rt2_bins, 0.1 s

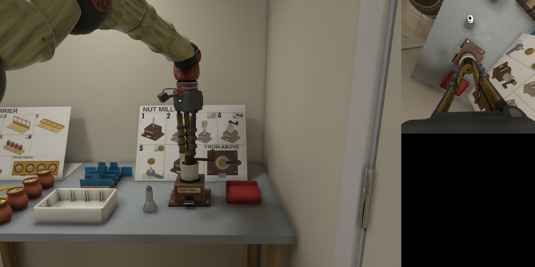R 765 -43 176, 0 0 -100, 59 81 0, 25. Camera -50 -372 444, 91 32 -25, 33 -94 -2

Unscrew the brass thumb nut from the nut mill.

0 128 128 128 128 128 170 226
